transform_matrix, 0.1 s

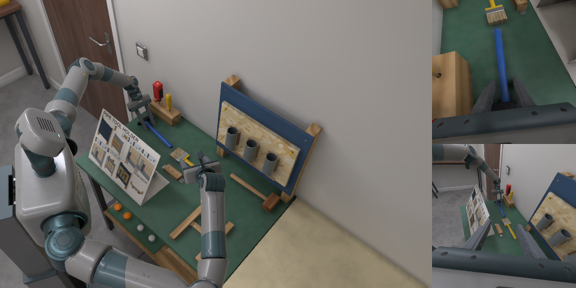R 538 14 1286, 0 82 -57, 100 0 0, 70. L 476 634 839, 22 -52 -83, -92 -40 1, 46. Base. Camera 287 -787 2423, 25 58 -78, 94 -33 6
right matrix: 0.000 1.000 -0.004 0.538 0.566 0.003 0.825 0.014 0.825 -0.002 -0.566 1.286; gripper: 0.070
left matrix: 0.333 -0.917 0.220 0.476 -0.757 -0.399 -0.517 0.634 0.562 0.006 -0.827 0.839; gripper: 0.046
base: 0.000 0.000 0.000

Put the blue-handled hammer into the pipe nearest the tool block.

right matrix: 0.000 1.000 -0.004 0.538 0.566 0.003 0.825 0.014 0.825 -0.003 -0.566 1.286
left matrix: 0.333 -0.917 0.220 0.477 -0.757 -0.399 -0.517 0.634 0.562 0.006 -0.827 0.839; gripper: 0.000
